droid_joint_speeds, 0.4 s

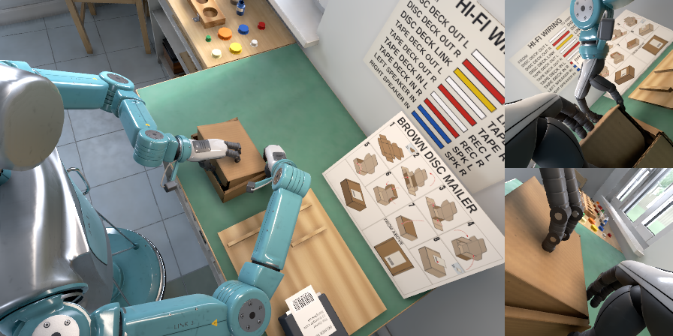R joints 76 21 -63 74 75 -59 -20, 618 -34 850, 4 7 -100, 46 88 8, 47, tips 15 16 124, 21 78 126, 4 78 125. L joints 57 21 -69 126 -5 -93 64, 503 19 885, 41 -7 -91, -90 14 -42, 55, tips 16 -10 125, 21 -80 125, 4 -81 126. Torso joints 221. Base. Camera 287 -311 1660, 32 33 -89, 87 -46 14

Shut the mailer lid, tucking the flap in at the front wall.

[0.00, 0.00, 0.00, 0.00, 0.00, 0.00, 0.00, 0.51, 0.000, 0.000, 0.000, 0.000, 0.000, 0.000, 0.000, 0.000, 0.000, 0.11, -0.10, 0.23, -0.10, 0.51, -0.20, -0.16, 0.44, -0.002, 0.018, 0.002, 0.000, -0.013, 0.002, 0.000, -0.009, 0.003, 0.000, 0.000, 0.000, 0.000]
